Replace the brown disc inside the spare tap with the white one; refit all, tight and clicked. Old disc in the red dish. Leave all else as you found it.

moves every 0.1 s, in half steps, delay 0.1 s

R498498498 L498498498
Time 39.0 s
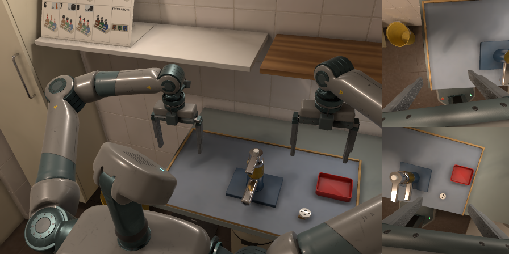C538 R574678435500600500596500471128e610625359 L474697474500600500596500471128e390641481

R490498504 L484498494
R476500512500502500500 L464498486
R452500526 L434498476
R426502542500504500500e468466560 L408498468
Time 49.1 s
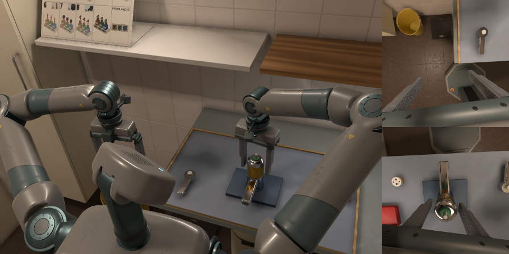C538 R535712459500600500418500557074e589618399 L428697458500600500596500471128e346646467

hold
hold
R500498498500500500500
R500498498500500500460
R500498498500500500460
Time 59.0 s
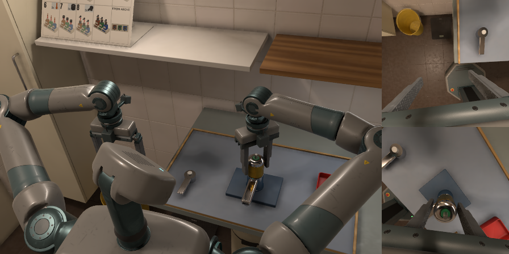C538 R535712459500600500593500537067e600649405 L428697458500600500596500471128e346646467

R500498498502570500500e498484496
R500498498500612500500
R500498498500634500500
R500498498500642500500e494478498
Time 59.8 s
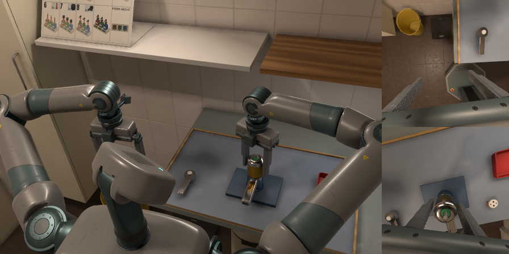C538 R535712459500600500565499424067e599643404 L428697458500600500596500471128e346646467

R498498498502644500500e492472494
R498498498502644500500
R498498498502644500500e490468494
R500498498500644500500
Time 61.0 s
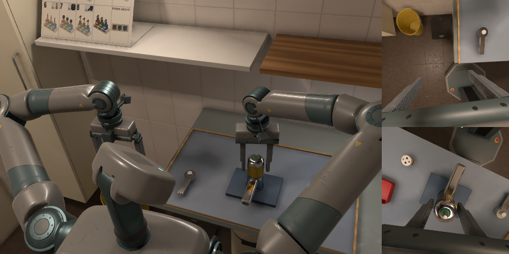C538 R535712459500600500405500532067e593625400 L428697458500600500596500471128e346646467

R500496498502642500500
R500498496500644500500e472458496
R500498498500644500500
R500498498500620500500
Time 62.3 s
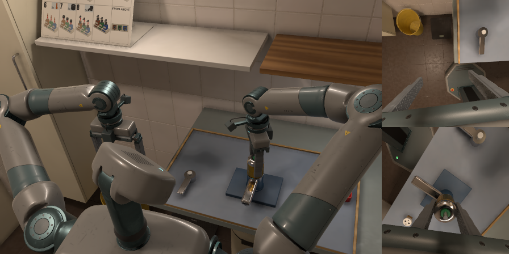C538 R535712459500600500492500600053e587615398 L428697458500600500596500471128e346646467

R500498498502492500490
R500498498500454500490e524538508
R500498498500410500500
R500498498500376500500
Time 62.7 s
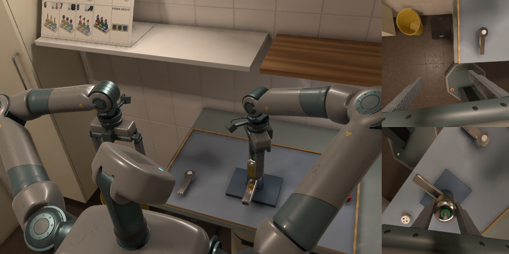C538 R535712459500600500479500598053e587616398 L428697458500600500596500471128e346646467

R500498498500362500500
R500498498500358500500
R500498498500356500500e520542510
R500498498500356500500
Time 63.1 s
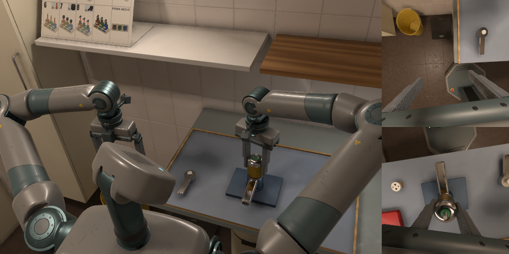C538 R535712459500600500411500545053e594627400 L428697458500600500596500471128e346646467

R500498498500356500500
R500498498500358500500e514536508
R500498498500358500500
R500498498500358500500
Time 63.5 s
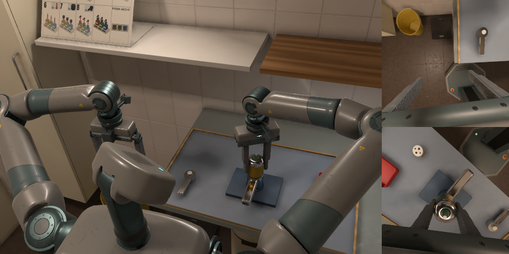C538 R535712459500600500403500475053e596632401 L428697458500600500596500471128e346646467

R500498498500356500500e508532510
R500498498500356500500
R500498498500356500500
R500498498500356500500e506530510
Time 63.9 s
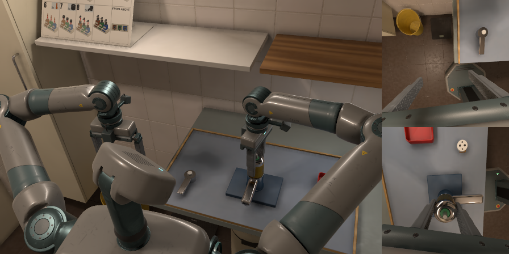C538 R535712459500600500454500411053e598637402 L428697458500600500596500471128e346646467

R500498498500356500500
R500498498500358500500
R500498498500358500500e504528510
R500498498500358500500
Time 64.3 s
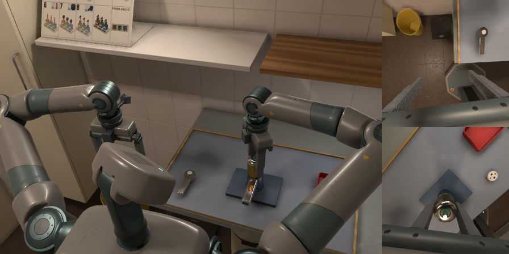C538 R535712459500600500534500406053e599642403 L428697458500600500596500471128e346646467

R500498498500356500500
R500498498500356500500e502524508
R500498498500356500500
R500498498500356500500
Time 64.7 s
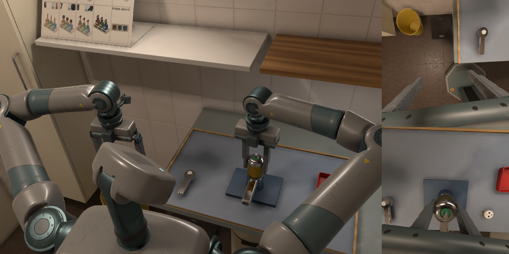C538 R535712459500600500592500462053e600647404 L428697458500600500596500471128e346646467

R500498498500364500500e502522508
R500498498500400500500
R500498498500442500514
R500498498500476500500
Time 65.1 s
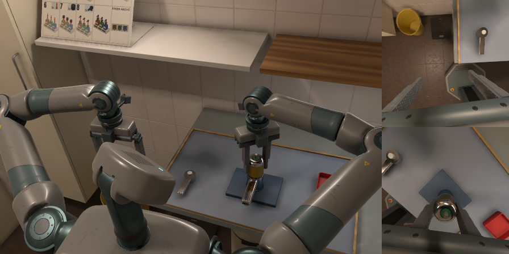C538 R535712459500600500595500531056e600650405 L428697458500600500596500471128e346646467

hold
hold
R500498498502508500500
R500498498502544500500
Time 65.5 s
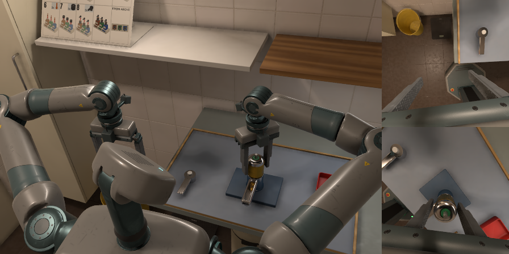C538 R535712459500600500593500537067e601650405 L428697458500600500596500471128e346646467

R500498498500586500500
R500498498500620500500e494478498
R500498498500634500500
R500498498500636500500
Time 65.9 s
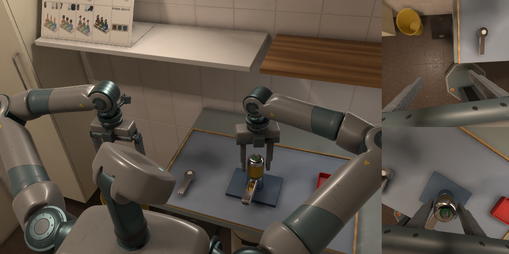C538 R535712459500600500599500489067e600649405 L428697458500600500596500471128e346646467

R500498498500636500500e494478498
R500500498500638500500
R500498498500638500500
R498498498500638500500e494476496
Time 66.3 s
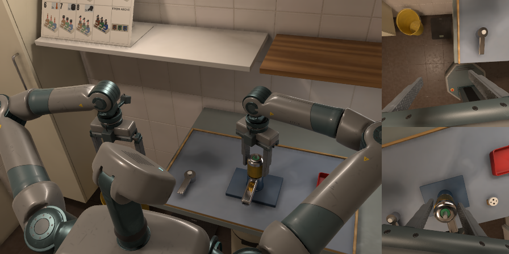C538 R535712459501600500554499416067e599644404 L428697458500600500596500471128e346646467

R498498498502638500500
R500498498502638500500e492470494
R500498498502636500500
R500498498500636502500
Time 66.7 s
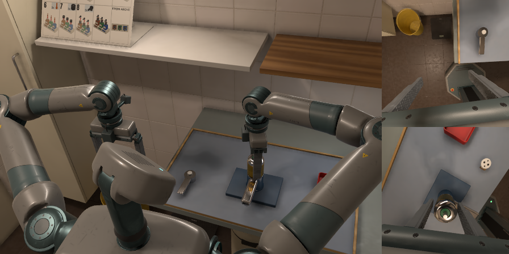C538 R535712459501600500487500401067e599640403 L428697458500600500596500471128e346646467

R500498498500636502500e490474496
R500498498500638500500
R500498498500638500500
R500498498500638500500e486468496
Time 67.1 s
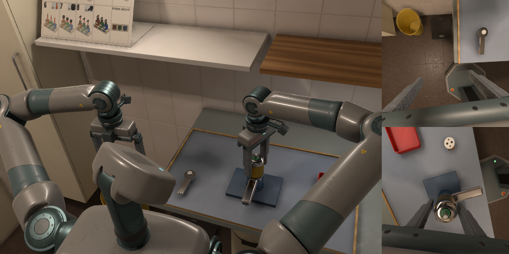C538 R535712459500600500420500440067e597635402 L428697458500600500596500471128e346646467

R500498498502638500500
R500498498502638500500
R498498498500636500500e484466496
R500498498500636500500
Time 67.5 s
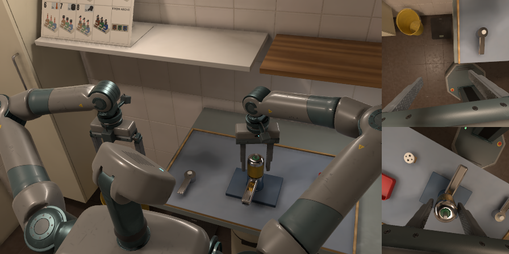C538 R535712459500600500401500515067e595630401 L428697458500600500596500471128e346646467

R500498498500638500500
R500498498500638500500e478464496
R500498498500638500500
R500498498500636500500
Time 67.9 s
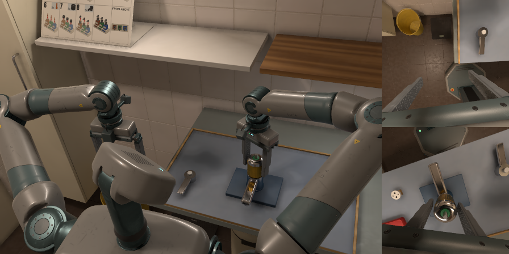C538 R535712459500600500442500581067e592624400 L428697458500600500596500471128e346646467

R500498498500630500500
R500498498500594500500
hold
R500498498
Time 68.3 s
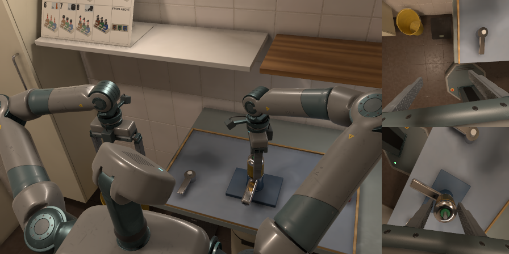C538 R535712459500600500508500600067e589618398 L428697458500600500596500471128e346646467

hold
hold
R500498498500500500460
R500498498500500500460
R500498498500500500460
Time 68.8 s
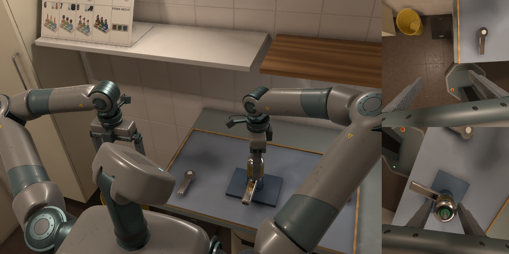C538 R535712459500600500509500600066e588618398 L428697458500600500596500471128e346646467

R500498498500500500490
R500498498502492500490
R500498498502456500490e504510504
R500498498500412500500
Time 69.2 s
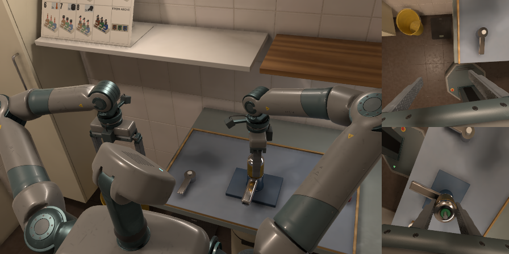C538 R535712459500600500503500600054e589618398 L428697458500600500596500471128e346646467

R500498498500380500500
R500496498502368500500
R500496498502364500500e520538510
R500496498500362500500
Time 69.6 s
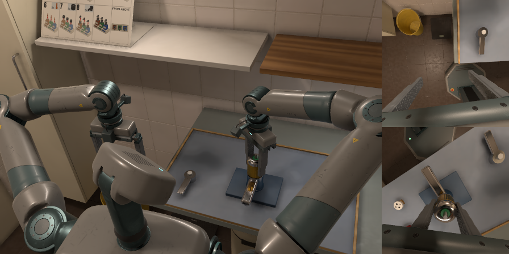C538 R535712459500600500444500583054e591622399 L428697458500600500596500471128e346646467

R500496498500362500500
R500496500500362500500
R500496500500364500500e514534508
R500496498500364500500
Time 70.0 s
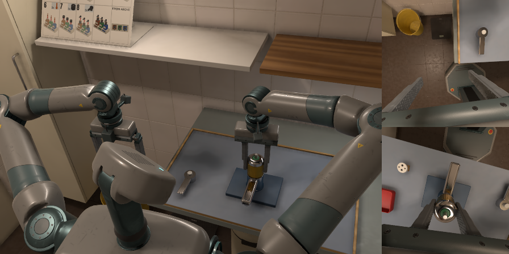C538 R535712459500600500400500508054e595630401 L428697458500600500596500471128e346646467

R500496498500362500500
R500496498500362500500e510532508
R500494498500362500500
R500494498500362500500
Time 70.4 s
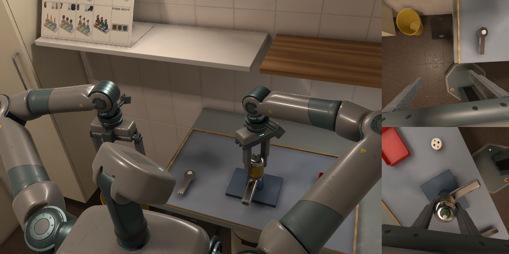C538 R535712459500600500418500442054e597634402 L428697458500600500596500471128e346646467

R500494498500362500500e508528508
R500494498500362500500
R500494498500364500500
R500494498500364500500e506526508
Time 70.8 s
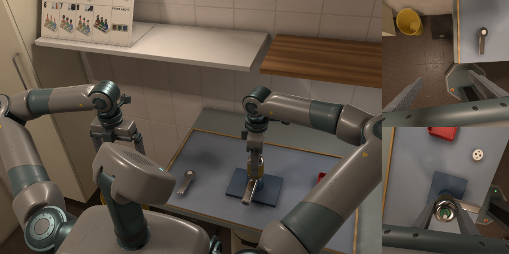C538 R535712459500600500485500401054e598639403 L428697458500600500596500471128e346646467

R500494498500362500500
R500494498500362500500
R500494498500362500500e502522508
R500492498500362500500
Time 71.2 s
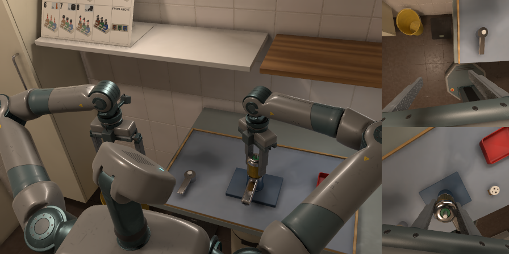C538 R535712459500600500560500420054e600644404 L428697458500600500596500471128e346646467

R500492498500362500500
R500492498500362500500e502522508
R500492498500364500500e500518508
R500492498500370500500
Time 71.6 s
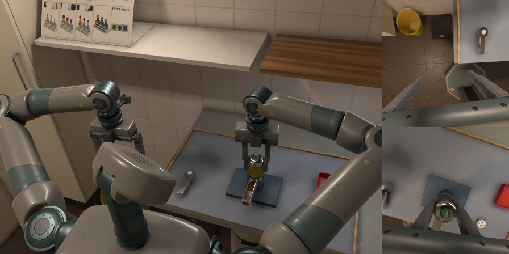C538 R535711459500600500599500487054e600648405 L428697458500600500596500471128e346646467

R500492498500408500500
R500496498500450500500
hold
hold
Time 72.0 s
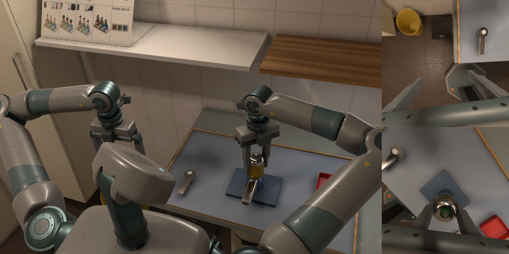C538 R535711459500600500593500536054e601650405 L428697458500600500596500471128e346646467

hold
hold
R500478498
R500454498
R500418498
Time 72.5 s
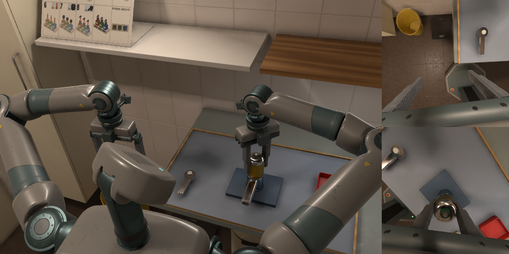C538 R535710459500600500593500537054e601650405 L428697458500600500596500471128e346646467

R496390500500502500500e480444500
R482382512500514498500e466434512
R464394530500526498500e448432530
R438448554500538498500e434456556
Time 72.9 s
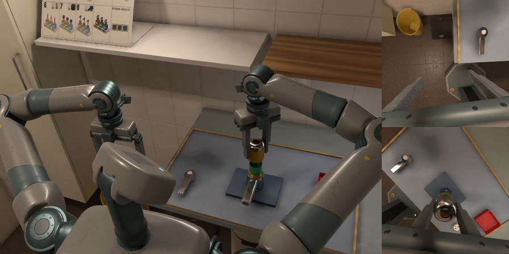C538 R534693460500600500594500533054e598642405 L428697458500600500596500471128e346646467

R422504572500542500500e428486574
R416556578500544500500e428512582
R418582576502544500500e432526578
R426600568502544500500e438538572
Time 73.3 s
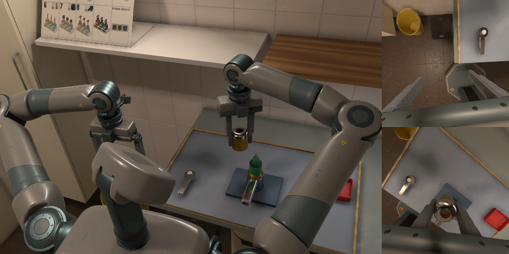C538 R520696474501600499600499506054e583638419 L428697458500600500596500471128e346646467

R432608562504544500500e442548568
R440616554502544502500e450556560
R450620546502544502500e458560552
R464614534502544502500e470560540
